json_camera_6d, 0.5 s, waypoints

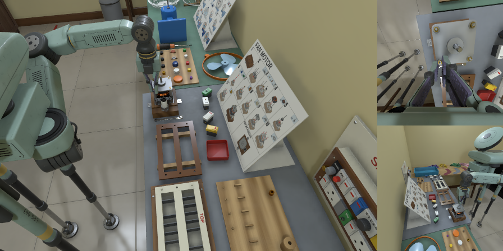R -141 -153 989, 3 66 75, 100 -5 0, 7. Base. Camera 770, -4 -66 -75
{"arm": {"position": [-0.141, -0.153, 0.989], "rotation": [-0.033, -0.750, 0.661, 0.999, -0.046, -0.001], "gripper": 0.007}, "base": [0.000, 0.000, 0.000]}

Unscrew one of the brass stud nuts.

{"arm": {"position": [-0.135, -0.156, 0.992], "rotation": [-0.915, -0.282, 0.290, 0.403, -0.696, 0.594], "gripper": 0.014}, "base": [0.000, 0.000, 0.000]}
